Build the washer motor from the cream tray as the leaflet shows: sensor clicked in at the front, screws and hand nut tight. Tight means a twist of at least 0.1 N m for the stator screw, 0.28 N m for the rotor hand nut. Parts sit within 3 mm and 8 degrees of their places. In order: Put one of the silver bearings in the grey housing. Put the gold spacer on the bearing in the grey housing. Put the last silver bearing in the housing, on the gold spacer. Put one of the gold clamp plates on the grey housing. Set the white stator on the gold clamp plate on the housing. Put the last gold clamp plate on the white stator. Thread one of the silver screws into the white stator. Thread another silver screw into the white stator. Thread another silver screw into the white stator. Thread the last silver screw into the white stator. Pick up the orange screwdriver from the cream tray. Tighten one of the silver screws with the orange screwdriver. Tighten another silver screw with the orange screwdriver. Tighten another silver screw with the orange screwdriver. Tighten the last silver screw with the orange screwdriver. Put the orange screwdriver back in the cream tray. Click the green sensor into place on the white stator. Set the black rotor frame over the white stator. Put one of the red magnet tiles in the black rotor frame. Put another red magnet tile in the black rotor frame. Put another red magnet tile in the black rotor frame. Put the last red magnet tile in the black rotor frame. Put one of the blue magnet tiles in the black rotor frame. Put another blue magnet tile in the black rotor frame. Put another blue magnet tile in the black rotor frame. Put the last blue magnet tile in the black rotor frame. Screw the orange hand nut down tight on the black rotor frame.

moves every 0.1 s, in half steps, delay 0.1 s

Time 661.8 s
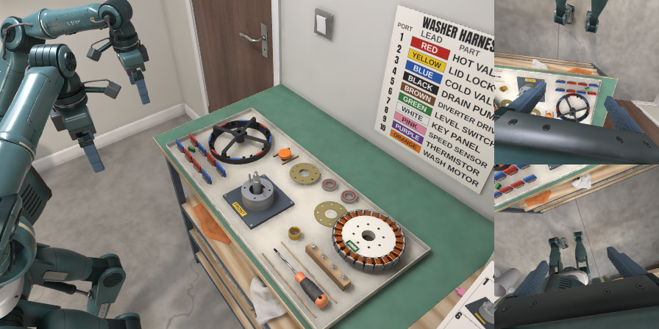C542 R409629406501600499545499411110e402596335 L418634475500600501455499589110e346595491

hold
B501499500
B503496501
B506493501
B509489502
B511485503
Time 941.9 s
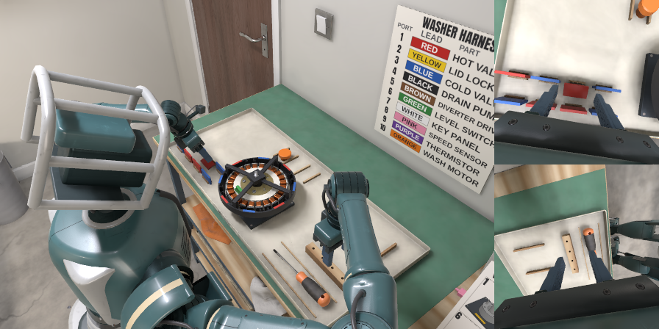C542 R538683370500600500417500444046e530625296 L451706492534592520551500414068e357656483

hold
L500500500500500500500
hold
L500502500
L500512496499502502500
L501524494498504504500
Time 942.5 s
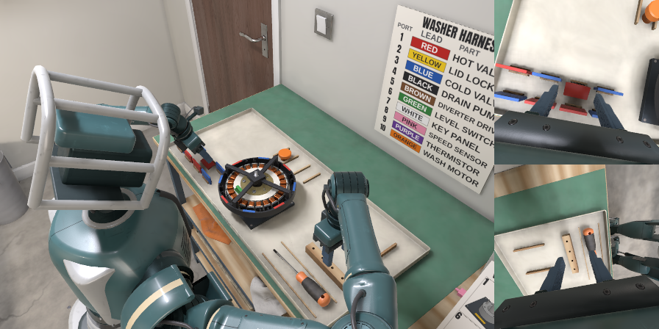C542 R538683370500600500417500444046e530625296 L451707492534591522555500417068e357656483

L502532494
L501538498
L498536499
L497528501
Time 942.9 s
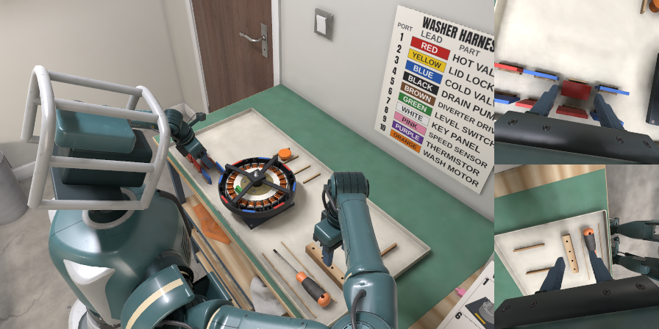C542 R538683370500600500417500444046e530625296 L451714491533592521554500416068e358656484

L500514500
hold
L500506500499500502460
L500504500499500502460
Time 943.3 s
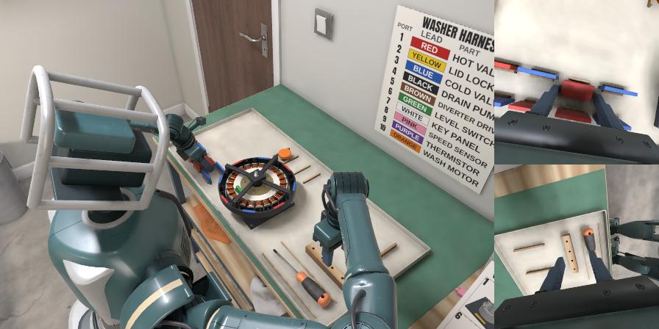C542 R538683370500600500417500444046e530625296 L451717491533592521554500416067e358656484

L500504500502500501460
L500504500502500501460
L500506500500500500490
L499506502499498502490
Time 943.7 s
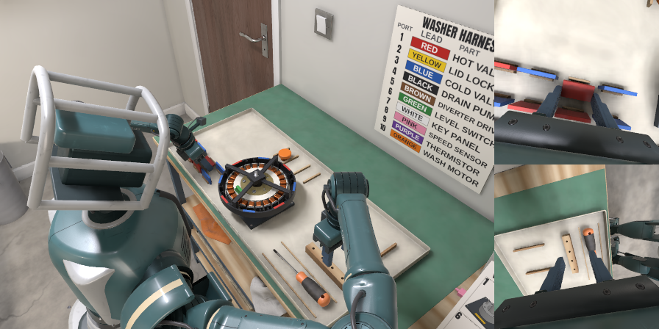C542 R538683370500600500417500444046e530625296 L451717491533592521554500416055e358656484

L499504502501498503490
hold
hold
L499506502500500500500
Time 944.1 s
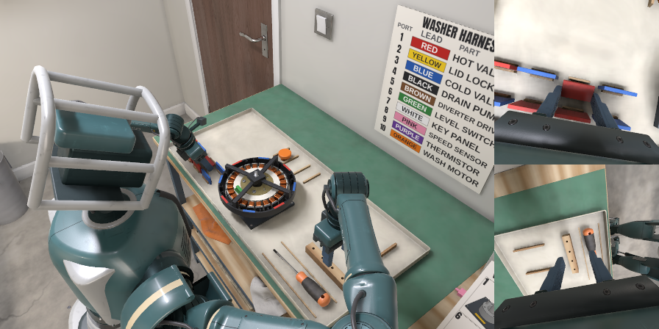C542 R538683370500600500417500444046e530625296 L451717491533592521554500416055e359656484

hold
hold
L501486503
L503466503498504504500
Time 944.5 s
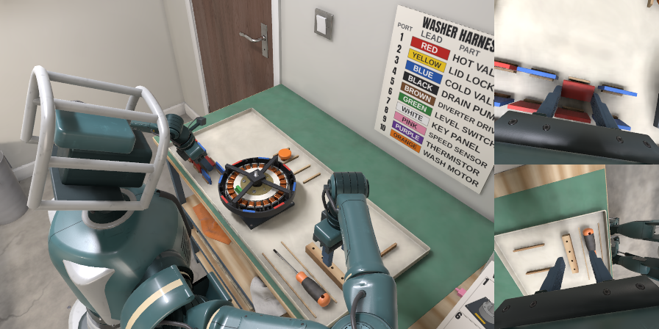C542 R538683370500600500417500444046e530625296 L451717491533592521554500416055e358656484

L518456510496520509500
L531460520493538517500
L545482532489554526500
L550504541489564532500
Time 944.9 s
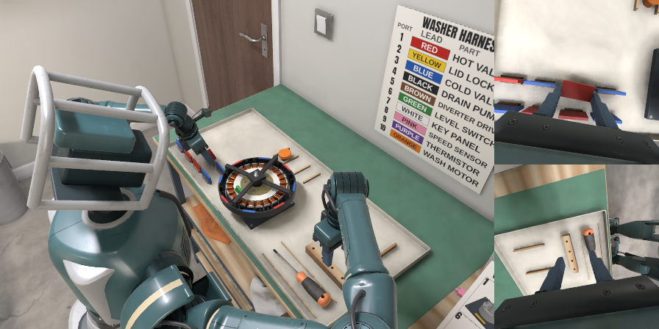C542 R538683370500600500417500444046e530625296 L454710493529595514542501409055e363654487

L550514541493566532500
L543514538497560527500
L534514532501548522500e584486516
L526516526501536518500e568486509
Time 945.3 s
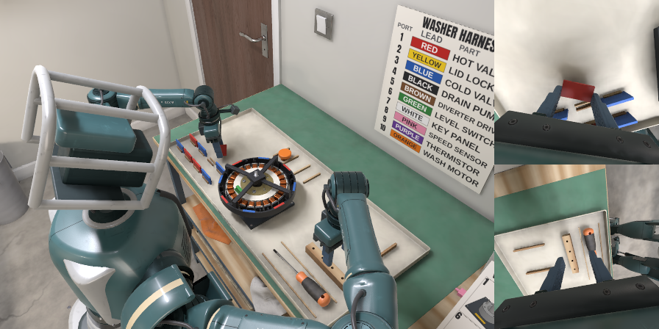C542 R538683370500600500417500444046e530625296 L464711501510600500497500400055e384651494

L515522517502522510500
L506524507503508503500
L501516503502502501500
L500506500
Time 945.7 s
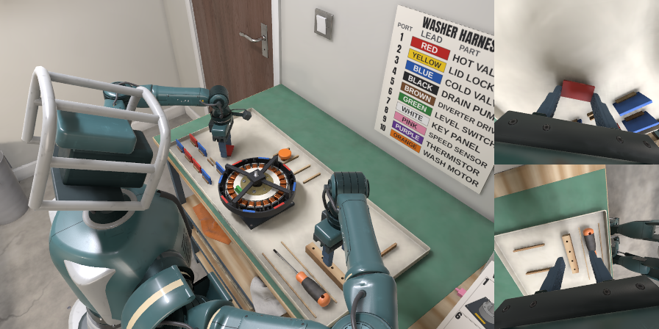C542 R538683370500600500417500444046e530625296 L468716505501600500480500402055e394649496

hold
hold
hold
L500502500
L500506500
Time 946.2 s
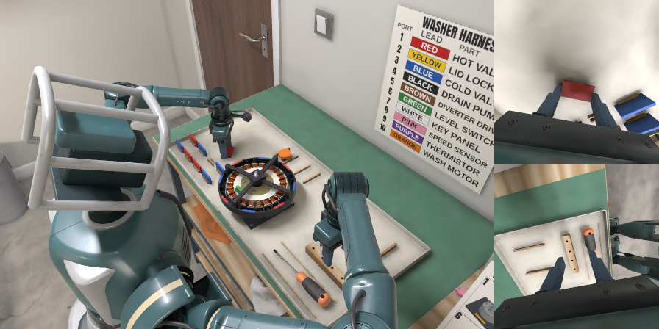C542 R538683370500600500417500444046e530625296 L468717505501600500479500402055e394650496

L500510500
L500510500498500499500
L500500500500500500500
hold
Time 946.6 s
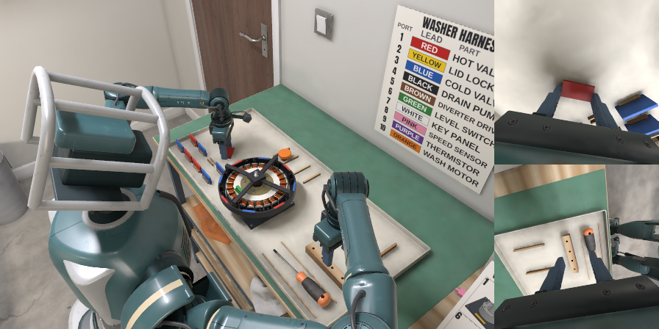C542 R538683370500600500417500444046e530625296 L468718505501600500479500402055e394650496

hold
hold
hold
hold
L500500500500500500515
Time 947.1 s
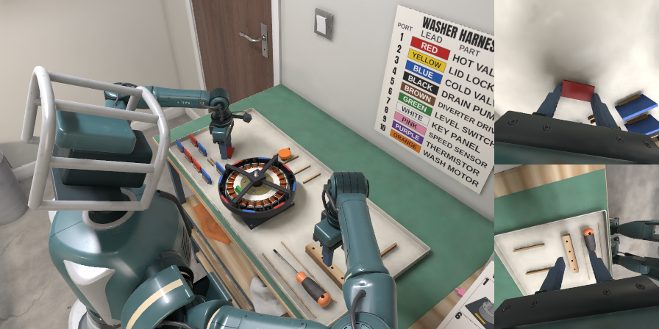C542 R538683370500600500417500444046e530625296 L468718505501600500479500402055e394650496

hold
hold
hold
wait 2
L500486500499500497500
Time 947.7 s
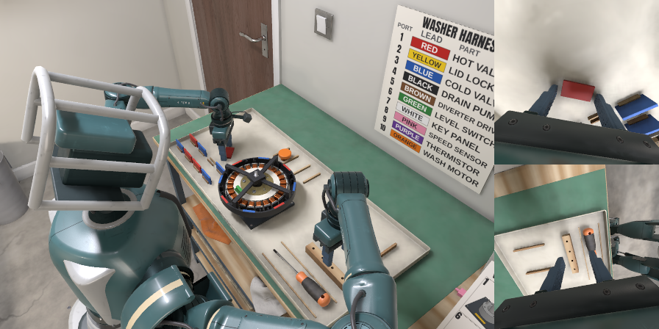C542 R538683370500600500417500444046e530625296 L468718505501600500479500402070e394650496

L500474500498500495500
L502476501495500485500
L502488501494500473500
L502496501493500465500
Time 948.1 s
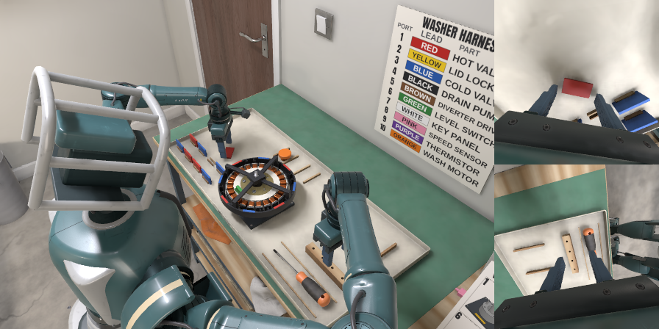C542 R538683370500600500417500444046e530625296 L468714505506600498479500402070e391650495

L502498501491500459500
L503496499491500459500
L500496500491500459500
L500496500492502462500
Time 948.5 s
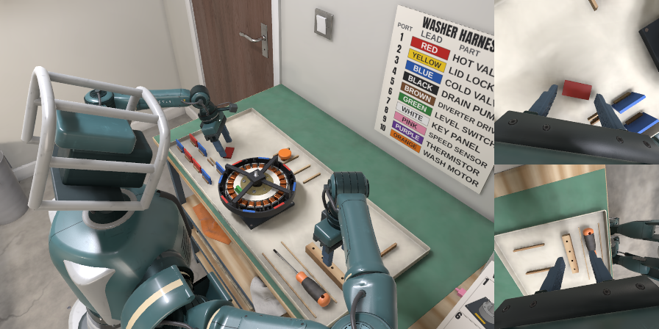C542 R538683370500600500417500444046e530625296 L469713505533594493479499402070e377653493

L502496501493502465500
L502496501493500471500
L500496500495500476500
L500496500496500483500
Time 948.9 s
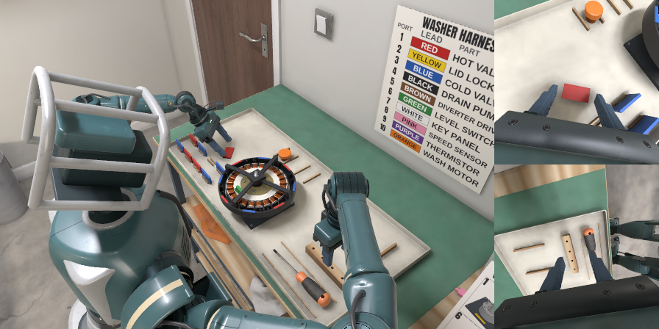C542 R538683370500600500417500444046e530625296 L469712505556582487478499402070e368655489

L500498500498500490500
L500500500498500495500
hold
hold
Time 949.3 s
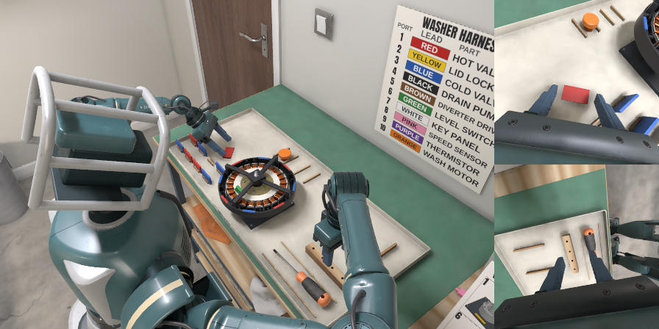C542 R538683370500600500417500444046e530625296 L469711505563577486478499402070e365655488

hold
L500502500
L501506498500498500500
L502510496
L503512497502498501500
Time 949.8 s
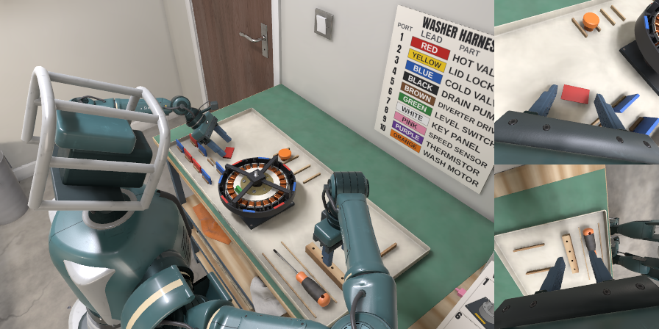C542 R538683370500600500417500444046e530625296 L469712505563576486479499402070e365655488

L503512499
L500512500
L500512500
L500512500
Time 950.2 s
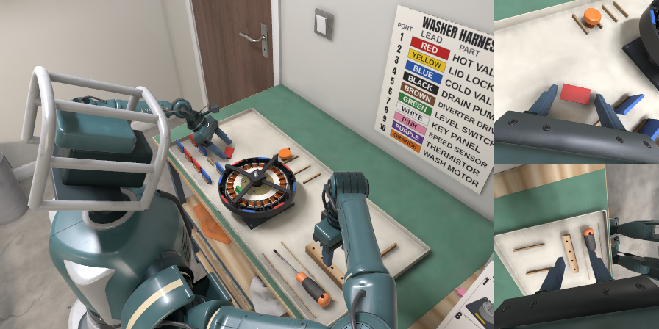C542 R538683370500600500417500444046e530625296 L469715505563577487480500402070e365656488

L500510500
L500510500
L500512500
L500500500
